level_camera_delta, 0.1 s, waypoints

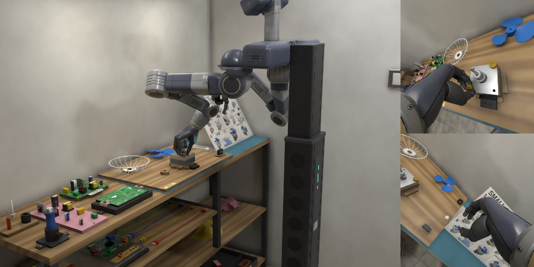R 88 434 2171, 0 100 0, -94 0 35, 29, tips 15 25 124, 24 69 125, 6 69 125, -10 41 66, -21 39 59. L -80 568 1901, 0 100 0, 100 0 -3, 8, tips 22 -35 123, 23 -60 125, 6 -56 123, -10 -40 58, -21 -41 53. Base. Camera 1476, 0 24 97, 100 2 0

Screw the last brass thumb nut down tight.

R500500500500499500499t500501500i500500501m500500500r500500500l499500500 L501499502501547500492t492470485i498518492m499509495r500499499l500499498 B500500500
